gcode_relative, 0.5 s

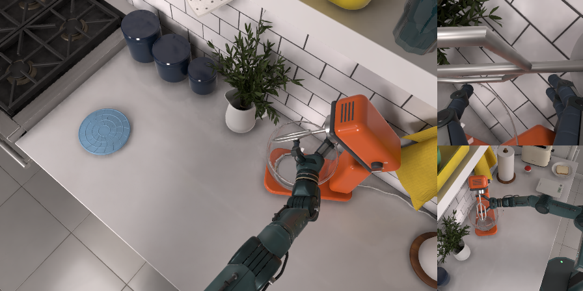R 835 3 292, 91 41 -7, 35 -65 67, 94, tips 0 -55 122, 10 54 123, -10 53 123. Camera 312 -67 1215, 32 26 -91, 63 -78 0

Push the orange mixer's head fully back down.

G91 G1 X2.3 Y3.1 Z1.9 A0.0 B0.0 C0.0 S93.8
